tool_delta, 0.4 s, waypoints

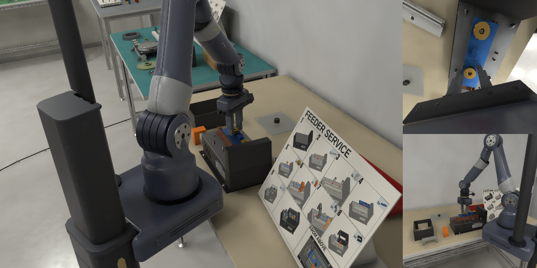R 48 657 1218, 0 100 0, -66 0 -75, 35. Base. Camera 1629, -5 48 88, 100 10 0

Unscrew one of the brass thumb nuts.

R500500500500499535465 B500500500
